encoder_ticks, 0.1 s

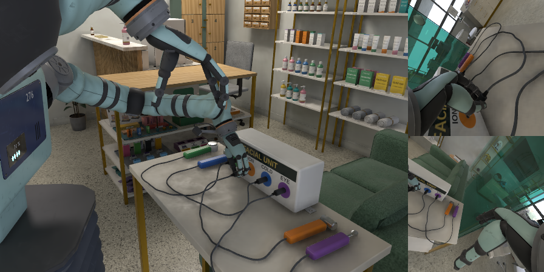R joints 115 64 -66 125 -129 114 -131, 392 -99 369, 0 0 -100, 100 0 0, 81, tips 13 -10 103, 18 89 104, 3 90 105. L joints 43 53 -34 90 98 -71 -17, 543 235 55, 13 6 -99, -46 89 -1, 10, tips 13 -26 105, 17 -49 105, 3 -49 106. Torso joints 283. Camera 377 -576 503, 8 92 -38, 100 -8 0
3351,2782,1301,3473,582,3348,558,81,13,-10,103,18,89,104,3,90,105,2537,2654,1660,3072,3160,1244,1858,10,13,-26,105,17,-49,105,3,-49,106,283

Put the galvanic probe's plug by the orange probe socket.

3351,2781,1301,3473,582,3348,558,81,13,-10,103,18,89,104,3,90,105,2543,2651,1662,3053,3169,1240,1836,0,14,-47,97,17,-36,100,3,-43,103,283
